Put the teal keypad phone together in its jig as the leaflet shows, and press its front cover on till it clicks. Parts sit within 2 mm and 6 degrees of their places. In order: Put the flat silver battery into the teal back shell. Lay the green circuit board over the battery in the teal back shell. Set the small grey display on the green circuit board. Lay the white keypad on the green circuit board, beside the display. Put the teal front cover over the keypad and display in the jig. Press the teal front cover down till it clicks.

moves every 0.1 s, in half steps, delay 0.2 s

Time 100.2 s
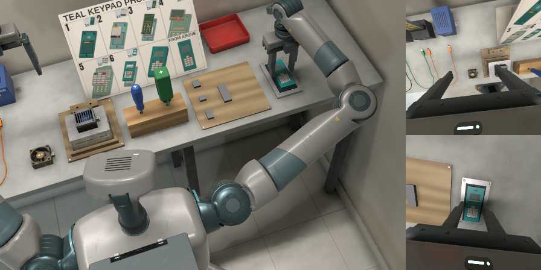C556 R546814522500600500595500531038e586772452 L351759478500600500595500531128e328711398

R499500498
R499506498
R499512498
R499516498
R499516498
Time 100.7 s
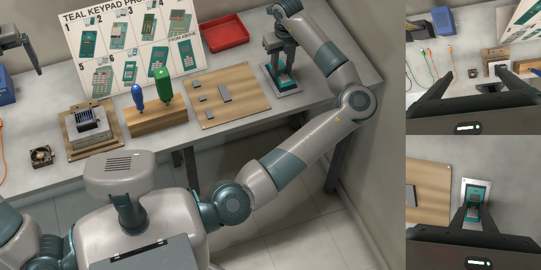C556 R546815522500600500595500531039e586773452 L351759478500600500595500531128e328711398

R499522498
R499526498
hold
hold
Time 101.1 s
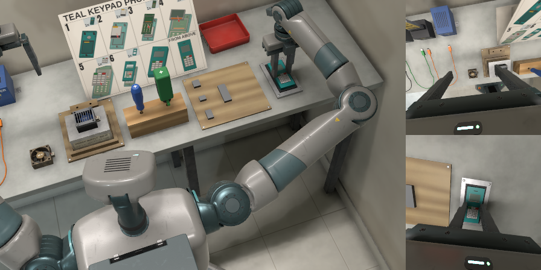C556 R546816522500600501595500531039e586773451 L351759477500600500595500531128e328711398

R499522498
R501510498
R501498498
R501484498
R499468498500500500540
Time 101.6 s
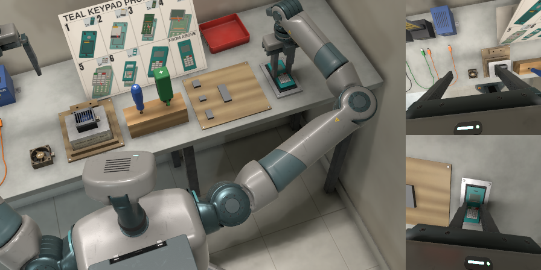C556 R546816522500600500595500531039e586773452 L351759478500600500595500531128e328711398

R499442496502500499540
R496420495502500499524
R497406497e479456514
R499402496e477454515
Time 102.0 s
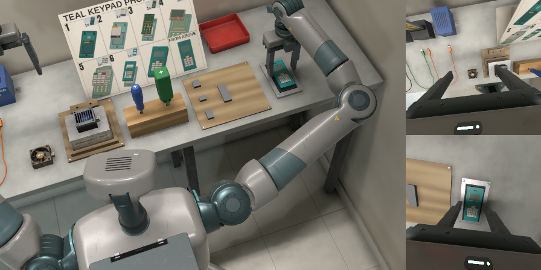C556 R546810522500600500595500531079e585771453 L352759478500600500595500531128e328711398

R499412496e477452513
R499428496e479454508
R499452498e485464504
hold
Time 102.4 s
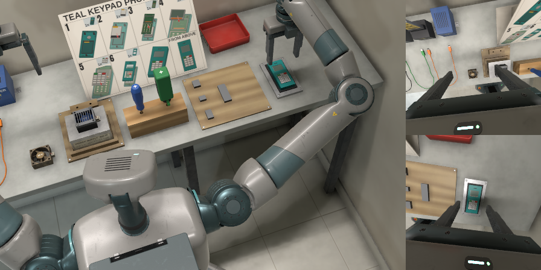C556 R546795522500600500595500531080e582763454 L351759478500600500595500531128e328711398

hold
hold
hold
hold
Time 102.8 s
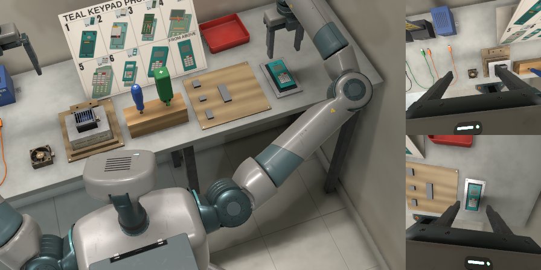C556 R546790522500600500595500531080e581760454 L351759478500600500595500531128e328711398

hold
hold
R497498497
hold
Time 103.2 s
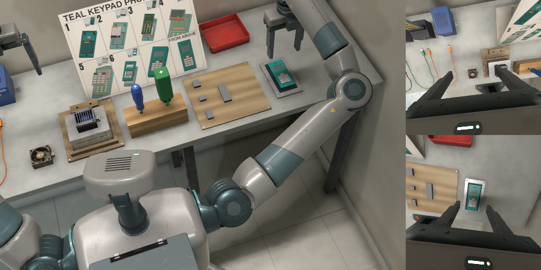C556 R546790522500600500595500531080e581760454 L351759478500600500595500531128e328711398

hold
hold
hold
hold
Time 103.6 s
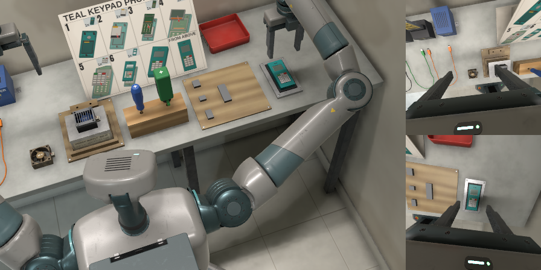C556 R546791522500600500595500531080e581760454 L351759478500600500595500531128e328711398

done
